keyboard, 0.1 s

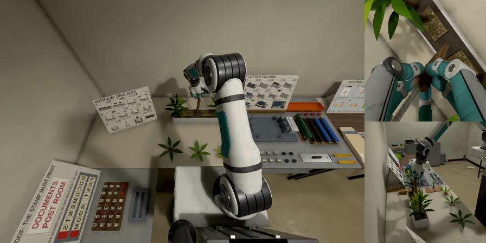R 127 744 699, 31 93 18, -95 29 13, 18, tips 0 -17 146, 15 -5 146, 10 14 147, -10 13 146, -16 -6 146. Base. Head 0 57. Camera 1048, 0 84 54, 100 0 0

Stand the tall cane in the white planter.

> f5 x14
